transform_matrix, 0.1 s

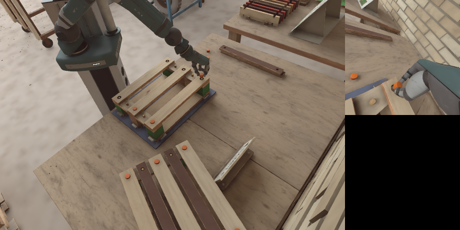R 235 625 995, 0 1 -100, 29 96 0, 5, tips 15 33 124, 15 62 125, 7 45 62. Base. Camera 1080 549 1738, -63 -8 -77, 3 99 -12
matrix: -0.956 0.294 0.000 0.235 0.294 0.956 0.005 0.625 0.002 0.005 -1.000 0.995; gripper: 0.005; thumb: 0.015 0.033 0.124; index: 0.015 0.062 0.125; middle: 0.007 0.045 0.062
base: 0.000 0.000 0.000

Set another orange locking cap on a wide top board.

matrix: -0.956 0.293 -0.003 0.236 0.293 0.956 0.005 0.625 0.004 0.004 -1.000 0.989; gripper: 0.000; thumb: 0.016 0.047 0.119; index: 0.017 0.048 0.120
